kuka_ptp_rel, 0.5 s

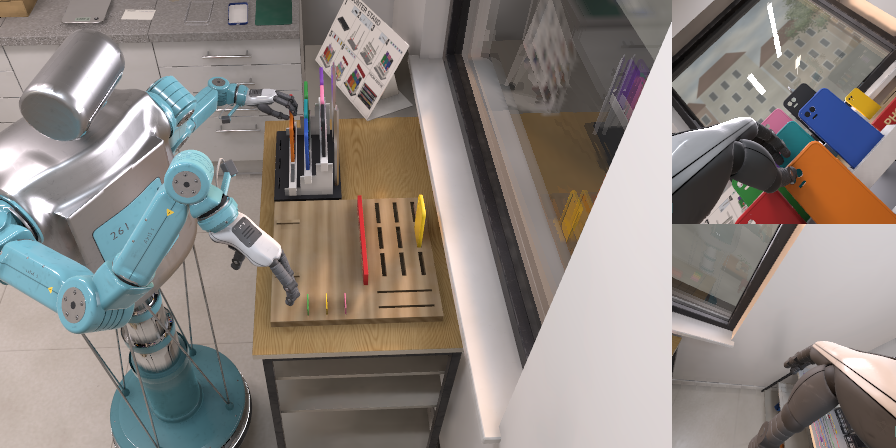R joints 96 6 -42 76 42 -115 44, 538 -73 607, 0 0 -100, 100 0 0, 96, tips 15 -12 123, 21 106 124, 4 106 125. L joints -31 14 95 66 113 -70 -95, 9 699 201, 59 35 -73, -66 -30 -68, 17, tips 16 -42 123, 21 -75 125, 4 -73 125. Torso joints 459. Base. Camera 989 -552 1466, -36 56 -75, 84 54 0

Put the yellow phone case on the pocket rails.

L: PTP_REL {A1 -1.46, A2 -1.45, A3 0.86, A4 3.83, A5 0.29, A6 0.04, A7 2.90}
